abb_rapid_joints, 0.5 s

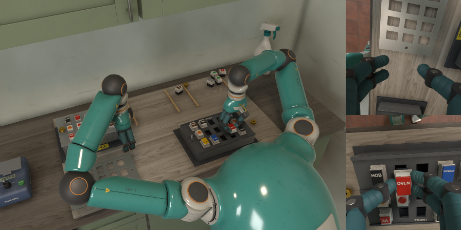R joints 128 65 -53 133 -54 100 -155, 297 -109 1020, 0 1 -100, 18 98 1, 17, tips 0 -17 145, 12 17 147, -12 17 147. L joints 137 94 -68 112 -57 113 52, 394 294 1092, 1 0 -100, 100 -8 1, 41, tips 0 29 146, 12 -28 147, -12 -29 146. Torso joints 367. Base. Camera -344 553 1880, 64 -39 -66, -55 -84 -3
T_ROB_R: MoveAbsJ [128.4,64.8,-52.6,133.3,-54.0,99.9,-155.0], vmax, fine, tool0;
T_ROB_R: g_MoveTo 17.0;
T_ROB_R: Set_thumb [0.0,-17.1,145.1];
T_ROB_R: Set_index [11.5,17.1,146.6];
T_ROB_R: Set_middle [-11.5,16.9,146.5];
T_ROB_L: MoveAbsJ [136.6,93.9,-68.2,111.6,-57.5,113.0,51.5], vmax, fine, tool0;
T_ROB_L: g_MoveTo 40.6;
T_ROB_L: Set_thumb [0.0,29.3,145.5];
T_ROB_L: Set_index [11.5,-28.3,146.6];
T_ROB_L: Set_middle [-11.5,-28.6,146.2];
Set_torso [366.8];
Set_base [0.0,0.0,0.0];

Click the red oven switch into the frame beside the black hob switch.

T_ROB_R: MoveAbsJ [127.3,66.2,-51.6,135.2,-54.3,98.8,-155.3], vmax, fine, tool0;
T_ROB_R: g_MoveTo 2.3;
T_ROB_R: Set_thumb [0.0,-5.3,140.5];
T_ROB_R: Set_index [11.5,8.0,143.5];
T_ROB_R: Set_middle [-11.5,7.4,142.5];
T_ROB_L: MoveAbsJ [136.6,93.9,-68.2,111.5,-57.5,113.0,51.5], vmax, fine, tool0;
T_ROB_L: g_MoveTo 40.7;
T_ROB_L: Set_thumb [0.0,28.8,145.1];
T_ROB_L: Set_index [11.5,-28.4,146.6];
T_ROB_L: Set_middle [-11.5,-28.7,146.2];
Set_base [0.1,0.0,0.0];
